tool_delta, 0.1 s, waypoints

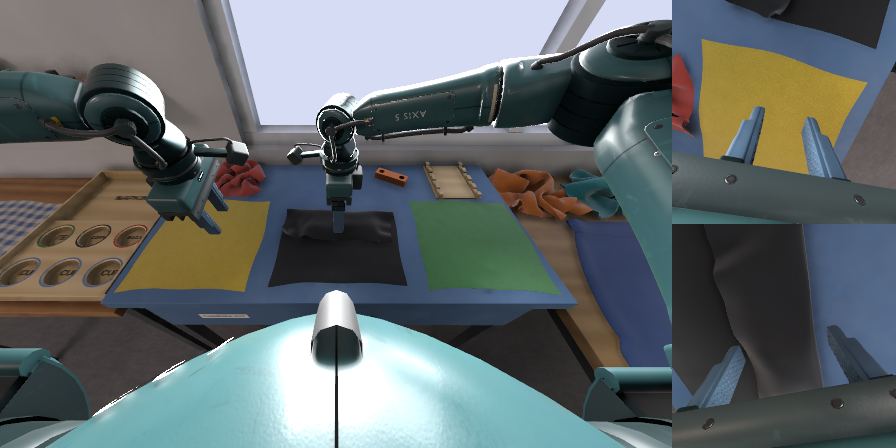R 5 365 358, 0 100 1, 0 -1 100, 86. L -218 300 280, -1 99 17, -1 17 -99, 40. Base. Head 0 49. Camera 1210, 0 75 66, 100 0 0

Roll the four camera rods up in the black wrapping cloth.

R500500505500500500500 L500500500501500500500 B499500500
